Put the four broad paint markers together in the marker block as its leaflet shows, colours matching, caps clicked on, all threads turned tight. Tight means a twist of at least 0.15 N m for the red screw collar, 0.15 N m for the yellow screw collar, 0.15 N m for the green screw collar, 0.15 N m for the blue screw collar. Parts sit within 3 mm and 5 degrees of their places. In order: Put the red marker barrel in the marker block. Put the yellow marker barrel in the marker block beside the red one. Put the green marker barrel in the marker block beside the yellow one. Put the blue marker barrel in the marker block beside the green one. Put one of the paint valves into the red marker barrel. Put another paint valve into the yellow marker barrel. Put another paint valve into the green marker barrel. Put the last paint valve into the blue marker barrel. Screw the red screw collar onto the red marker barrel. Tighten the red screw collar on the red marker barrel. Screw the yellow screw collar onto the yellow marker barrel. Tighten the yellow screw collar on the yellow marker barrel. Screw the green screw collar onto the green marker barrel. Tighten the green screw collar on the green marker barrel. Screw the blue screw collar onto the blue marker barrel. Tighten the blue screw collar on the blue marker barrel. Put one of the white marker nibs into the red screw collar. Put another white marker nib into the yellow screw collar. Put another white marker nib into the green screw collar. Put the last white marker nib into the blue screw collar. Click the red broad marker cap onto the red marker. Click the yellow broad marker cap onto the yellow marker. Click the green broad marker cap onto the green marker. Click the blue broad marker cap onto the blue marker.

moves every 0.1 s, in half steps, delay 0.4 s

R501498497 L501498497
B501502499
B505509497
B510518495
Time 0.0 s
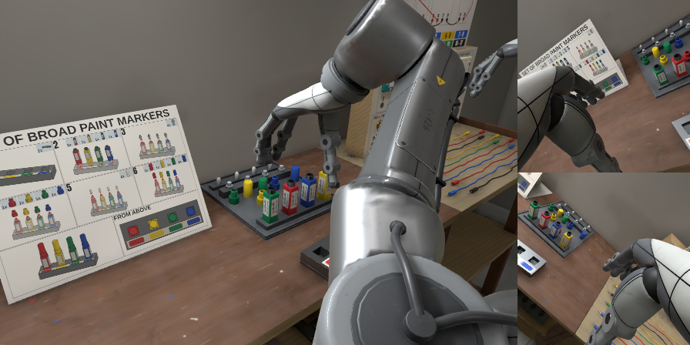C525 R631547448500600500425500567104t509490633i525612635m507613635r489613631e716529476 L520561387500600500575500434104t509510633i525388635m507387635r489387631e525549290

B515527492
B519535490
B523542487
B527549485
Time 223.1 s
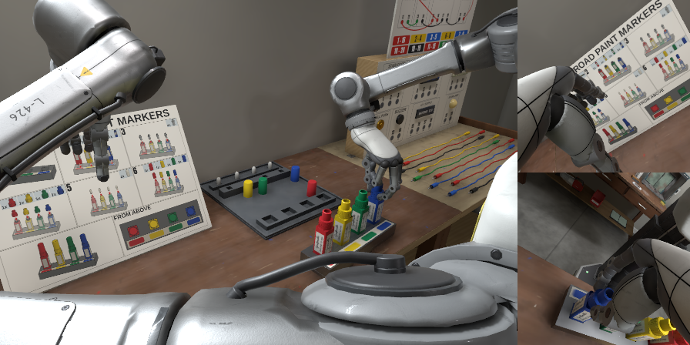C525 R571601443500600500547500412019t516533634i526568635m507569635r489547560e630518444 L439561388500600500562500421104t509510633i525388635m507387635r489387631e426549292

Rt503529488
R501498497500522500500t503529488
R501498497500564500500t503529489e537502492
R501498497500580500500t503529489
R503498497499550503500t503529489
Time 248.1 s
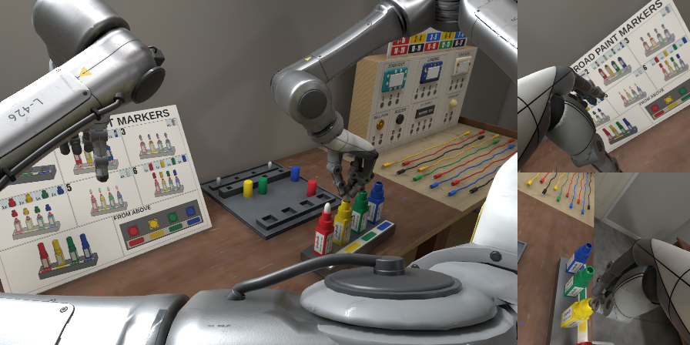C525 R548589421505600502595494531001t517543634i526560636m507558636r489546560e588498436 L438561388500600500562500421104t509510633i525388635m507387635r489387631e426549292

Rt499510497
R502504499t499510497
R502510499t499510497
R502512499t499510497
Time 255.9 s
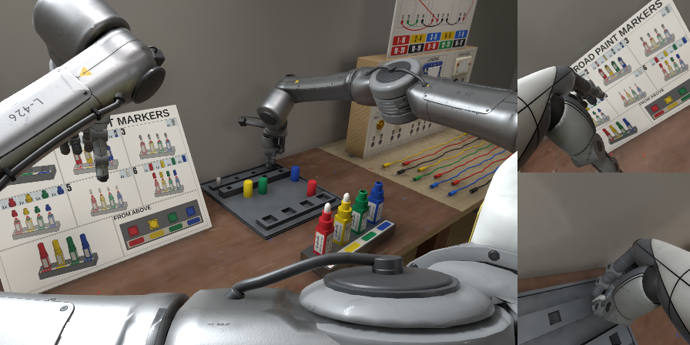C525 R512619519499600500514500599003t517541634i526559636m507561635r489544569e574543440 L438561388500600500562500421104t509510633i525388635m507387635r489387631e426549292

R544436421499532498500t501509497i499496499m499495498r500501497
R548444413499532498500t501510497m499494498r500501497
R547450411497532499500t501511497i499495499r500501497e527434493
R549454411497534499500t501510497i499495498r500501497
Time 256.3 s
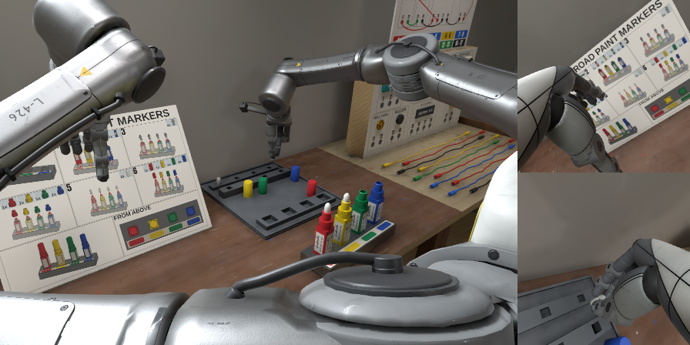C525 R517607512500600501527499596003t517540634i526559635m507560635r489544566e581527442 L438561388500600500562500421104t509510633i525388635m507387635r489387631e426549292

R549458409497534497500t501510497m500494497
R551462408499534496500t500510497r500501498
R551464408499534496500t500510496r500501499
R550466406497532497500t500510496
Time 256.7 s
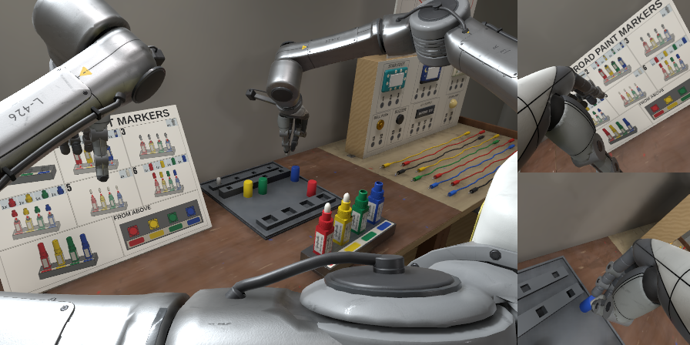C525 R526597494499600502548498588002t517541634i526559636m506560636r489545562e590511441 L438561388500600500562500421104t509510633i525388635m507387635r489387631e426548292

R552470406497532497500t500510496
R552472406497534497500t500510497
R552474406497534497500t500510497
R551476404497534497500t500510497e514478491
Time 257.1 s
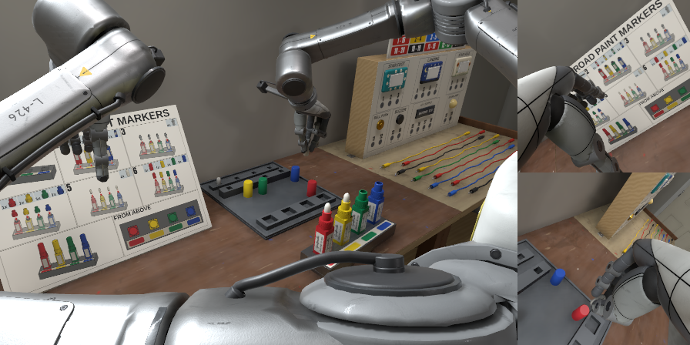C525 R538588473500600503569498573002t517541634i526559635m507559635r489546560e597502439 L438561388500600500562500421104t509510633i525388635m507387635r489387631e426548292

R551478404499534496500t500510497
R550482406499532496500t500510497
R551488408497532499500t500510497
R545496418497528499500t500510497
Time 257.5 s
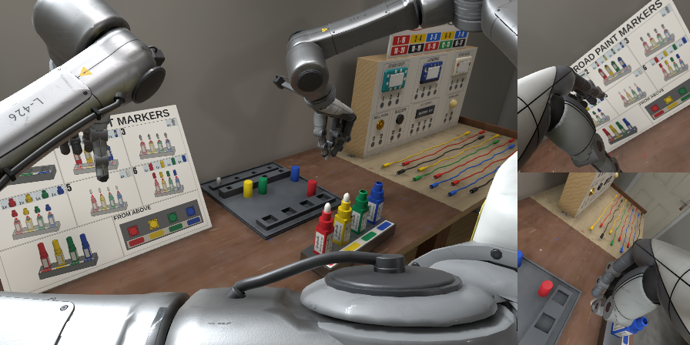C525 R547584456501600503582497557002t517541634i526559635m507559635r489547560e602497438 L438561388500600500562500421104t509510633i525388635m507387635r489387631e426548292

R538504433497524497500t500510497e502500499
R522518457497514497500t500510497
R512526477t500510497
R504518492497502499500t500510497
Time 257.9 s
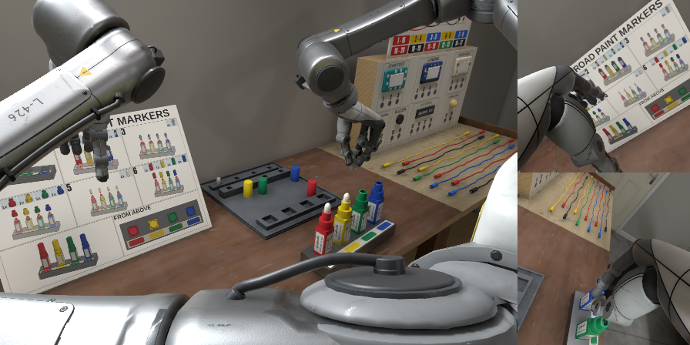C525 R558582436502600503593497536002t517541634i526559635m507559635r489547560e606494437 L438561388500600500562500421104t509510633i525388635m507387635r489387631e426549292

R503506497t500510497m500495498
Rt500510497
Rt500510497
R501500497t500510496
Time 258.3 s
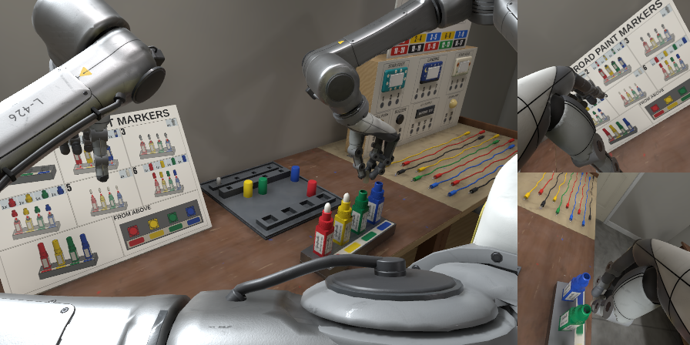C525 R560585432504600502595496532002t517541634i526559635m507559635r489547560e605496437 L438561388500600500562500421104t509510633i525388635m507387635r489387631e426549292

R497504499497500499500t500510496
R496510499495500497500t500510496
R498514501t500510497
R502514499t499507498i499497499m500496498
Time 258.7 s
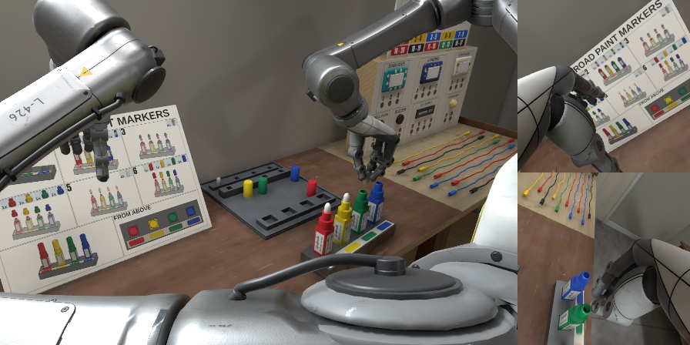C525 R560586432504600501595496532002t517541634i526559635m507560635r489547560e605496438 L438561388500600500562500421104t509510633i525388635m507387635r489387631e426549292

R501510497t499507498
R501504497t499507498
Rt499507498
R502500499t499507498
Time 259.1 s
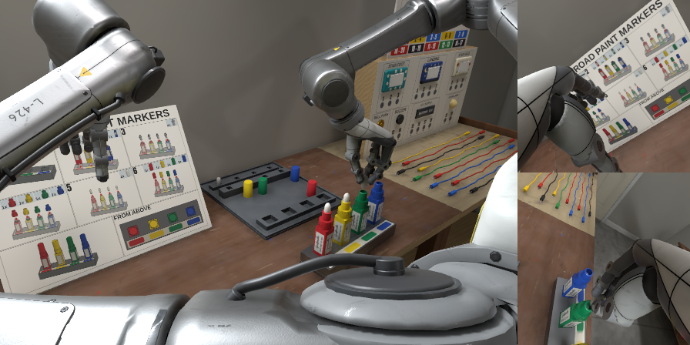C525 R560589432505600499595495532003t517540634i526559635m507560635r489547560e604498438 L438561388500600500562500421104t509510633i525388635m507387635r489387631e426549292

Rt499507498
Rt499507498
Rt499507498
Rt499507498
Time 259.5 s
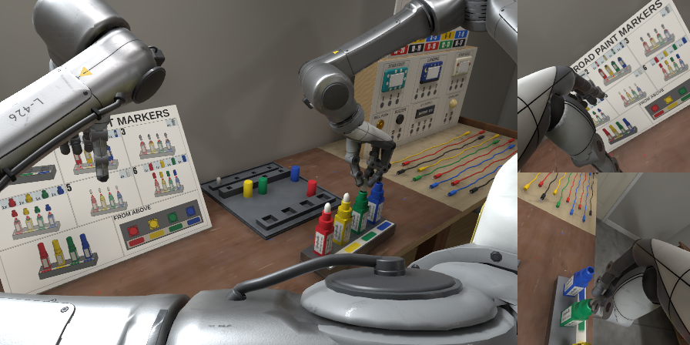C525 R559589432505600499595495532003t517540634i526559635m507560635r489547560e603498438 L438561388500600500562500421104t509510633i525388635m507387635r489387631e426549292

Rt499507498
R504502499t499507498
R504506499t499507498
R504510499t499507498
R502512499t499507498
R501514497t499507498
R501510497t499507498
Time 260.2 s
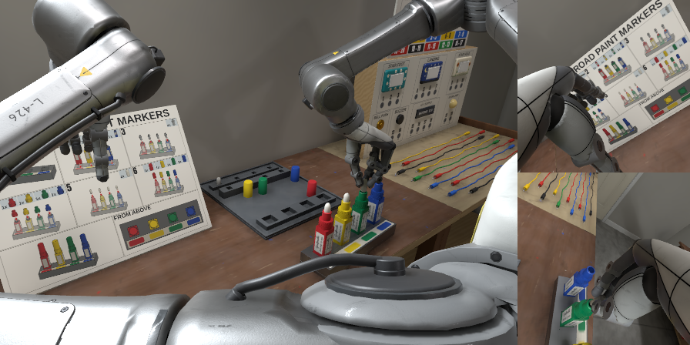C525 R560590432505600499595496532003t517540634i526559635m507560635r489547560e603499439 L438561388500600500562500421104t509510633i525388635m507387635r489387631e426549292

Rt499507498
R502500499t499507498
Rt499507498
Rt499507498i500498499
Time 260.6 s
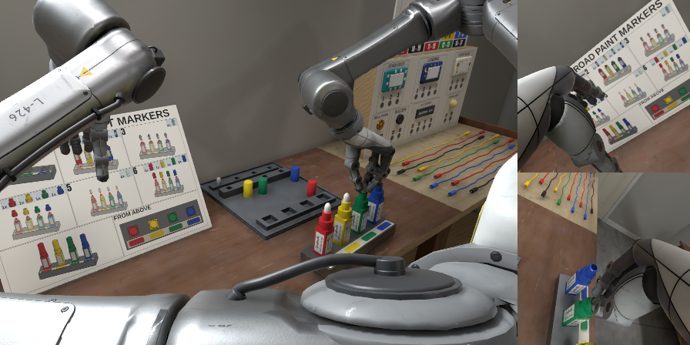C525 R560593432505600499595495532003t517540634i526559635m507560635r489547560e602500439 L438561388500600500562500421104t509510633i525388635m507387635r489387631e426549292

Rt499507498
Rt499508498
Rt499508498
R502500499t499508498
Rt499508497i499497499
Rt499508497
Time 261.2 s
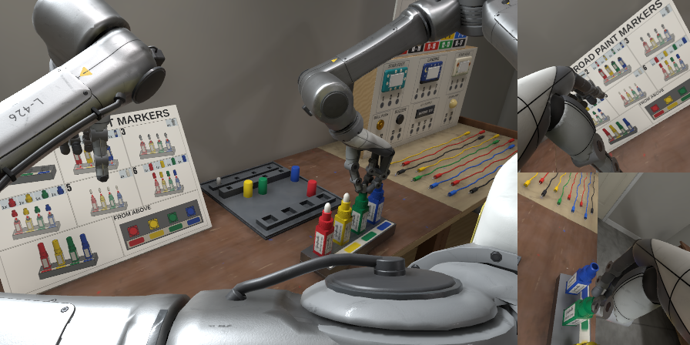C525 R560593432505600499595495532003t517541634i526559635m507560635r489547560e602500439 L438561388500600500562500421104t509510633i525388635m507387635r489387631e426549292

Rt499508497i499496499m499495497
Rt499506498i499497499m499496498
Rt500502500i500499500m500499500
R502498499t500499500i500501500m501501500
hold
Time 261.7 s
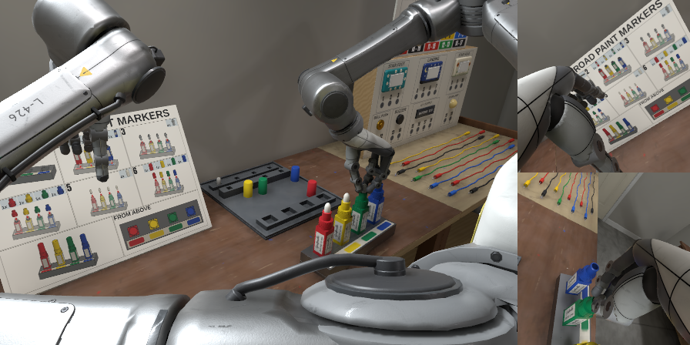C525 R560593432505600499595495532003t517541634i526559635m507560635r489547560e602500439 L438561388500600500562500421104t509510633i525388635m507387635r489387631e426549292

Ri500502500m500501500
Rt500499500m500501500
Rt500497500i500504500m500504500
Rt499494500i500507500m500508500r500499503
